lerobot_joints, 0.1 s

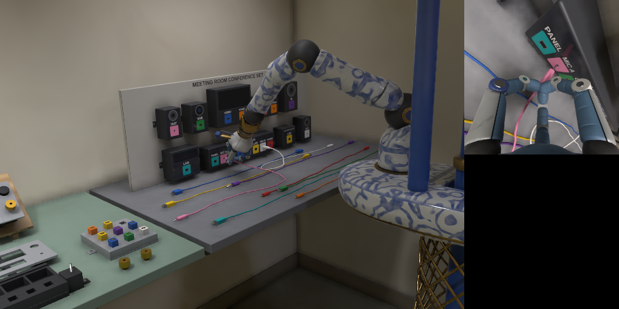R joints -45 54 -40 96 69 11 31, 686 123 49, 60 -9 -79, 26 -91 31, 0, tips 0 -10 133, 5 2 130, -7 7 134. Torso joints 514. Base. Camera -556 1262 526, 71 -65 -26, -69 -73 -5
{"j1.pos": -44.9, "j2.pos": 54.2, "j3.pos": -40.0, "j4.pos": 95.8, "j5.pos": 68.9, "j6.pos": 10.7, "j7.pos": 31.0, "grip.pos": 0, "thumb_x.pos": 0.0, "thumb_y.pos": -9.7, "thumb_z.pos": 133.2, "index_x.pos": 4.9, "index_y.pos": 2.2, "index_z.pos": 129.9, "middle_x.pos": -6.8, "middle_y.pos": 6.6, "middle_z.pos": 134.3, "t1.pos": 513.8, "forward.pos": 0.0, "left.pos": 0.0, "turn_left.pos": 0.0}

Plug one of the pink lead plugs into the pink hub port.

{"j1.pos": -44.7, "j2.pos": 54.7, "j3.pos": -40.1, "j4.pos": 95.4, "j5.pos": 68.8, "j6.pos": 10.8, "j7.pos": 31.3, "grip.pos": 0, "thumb_x.pos": 0.0, "thumb_y.pos": 1.9, "thumb_z.pos": 124.5, "index_x.pos": -5.2, "index_y.pos": -2.7, "index_z.pos": 122.7, "middle_x.pos": 7.2, "middle_y.pos": -4.4, "middle_z.pos": 121.3, "t1.pos": 513.1, "forward.pos": 0.1, "left.pos": 0.0, "turn_left.pos": 0.0}
